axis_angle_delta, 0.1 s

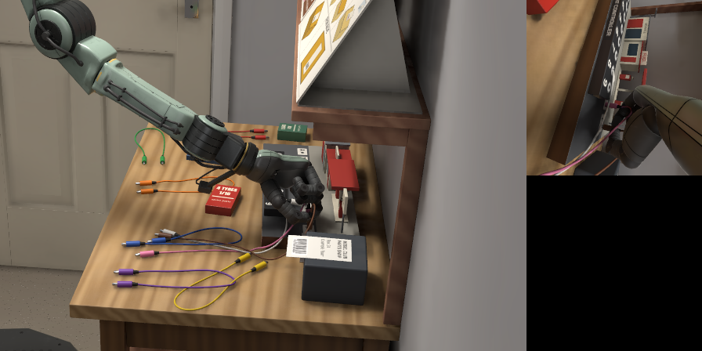R 703 -261 57, 54 -60 -59, 75 66 1, 0, tips 21 43 129, 25 66 132, 8 54 76, -13 52 68. Camera 402 -1720 866, 12 89 -44, 99 -11 5

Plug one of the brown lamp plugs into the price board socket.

position: -0.2 0.1 -0.8; rotation: -0.12 0.99 0.05 0.3; gripper: 0.0; thumb: 0.4 2.1 -1.2; index: 0.5 -2.1 -1.5; middle: 0.0 0.0 0.1; ring: 0.0 0.0 0.0
